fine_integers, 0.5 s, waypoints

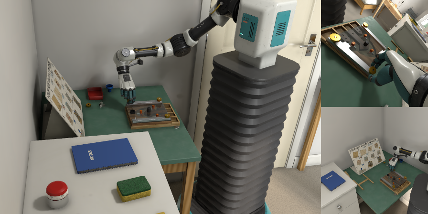R 409 -418 63, 1 0 -100, 24 97 0, 27, tips 15 26 124, 24 68 125, 6 68 125, -10 40 66, -22 39 59. Base. Camera 1337 1000 978, -55 -68 -49, -80 60 6
40912,-41786,6289,3720,31110,1,2713,1495,2557,12443,2373,6774,12522,587,6765,12505,-979,3978,6579,-2159,3939,5931,0,0,0

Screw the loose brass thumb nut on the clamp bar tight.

40821,-41738,6310,4199,31108,54,1890,1495,3057,12443,2373,6374,12522,587,6365,12505,-980,3976,6567,-2144,3939,5934,3,6,4
